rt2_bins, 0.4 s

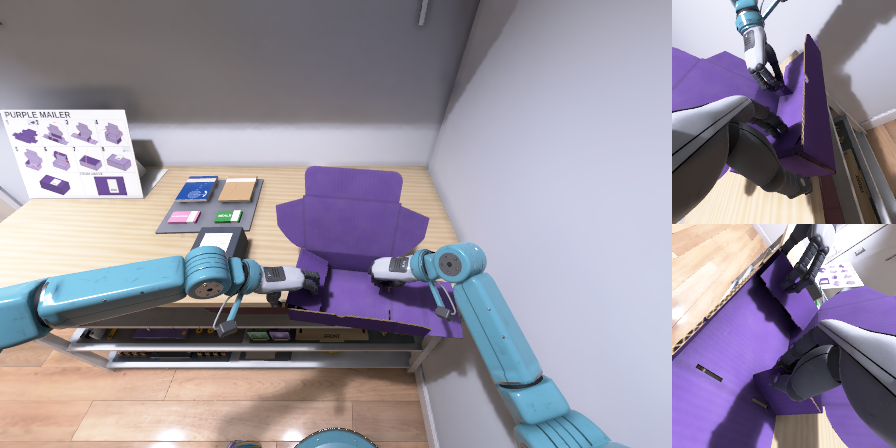R 463 -117 849, 25 0 -97, 30 95 8, 0, tips 16 40 123, 20 52 125, 5 50 124. L 418 94 864, 14 -10 -99, -35 93 -14, 72, tips 15 -5 125, 21 -91 126, 4 -92 125. Base. Head 0 46. Camera 137 0 1398, 70 0 -72, 0 -100 0

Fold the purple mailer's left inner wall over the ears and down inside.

0 128 128 128 128 128 128 255 128 128 128 128 128 128 128 128 128 135 128 121 134 140 90 80 128 124 128 128 131 128 128 128 128 128 128 128 128 128
